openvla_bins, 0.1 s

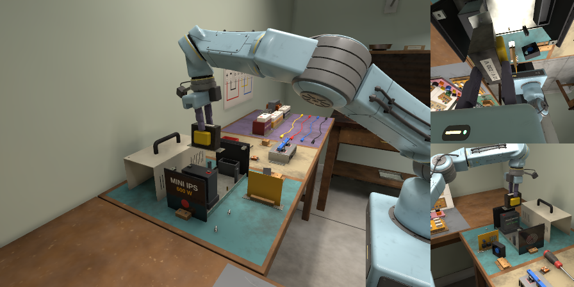R -19 -60 646, 13 94 33, 47 -35 81, 32. Camera 1209, -1 -93 -37

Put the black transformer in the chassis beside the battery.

133 137 140 127 130 129 0
